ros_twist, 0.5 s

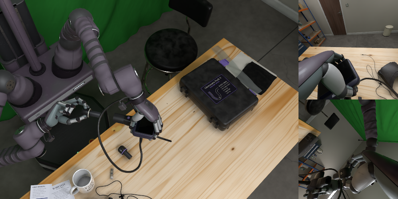R 528 -40 320, 76 62 20, -65 74 16, 24, tips 14 29 139, 23 72 140, 6 65 139, -9 36 57, -23 36 52. L 739 72 304, 8 -39 -92, -85 -50 14, 52, tips 15 -9 140, 21 -80 139, 4 -70 138, -13 -79 135, -28 -89 121. Camera 1139 -265 1428, -37 35 -86, 68 73 1

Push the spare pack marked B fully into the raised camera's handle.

right_twist: {linear: {x: -0.002, y: 0.001, z: 0.004}, angular: {x: 0.02, y: 0.02, z: -0.01}}
right_gripper: {position: 0.009}
right_thumb: {thumb_x: 0.000, thumb_y: 0.000, thumb_z: 0.000}
right_index: {index_x: 0.000, index_y: 0.000, index_z: 0.000}
right_middle: {middle_x: 0.000, middle_y: 0.000, middle_z: 0.000}
right_ring: {ring_x: 0.000, ring_y: 0.000, ring_z: 0.000}
right_little: {little_x: 0.000, little_y: 0.000, little_z: 0.000}
left_twist: {linear: {x: -0.002, y: -0.003, z: 0.002}, angular: {x: 0.00, y: 0.00, z: 0.00}}
left_gripper: {position: 0.037}
left_thumb: {thumb_x: 0.000, thumb_y: 0.000, thumb_z: 0.000}
left_index: {index_x: 0.000, index_y: 0.000, index_z: 0.000}
left_middle: {middle_x: 0.000, middle_y: 0.000, middle_z: 0.000}
left_ring: {ring_x: 0.000, ring_y: 0.000, ring_z: 0.000}
left_little: {little_x: 0.000, little_y: 0.000, little_z: 0.000}
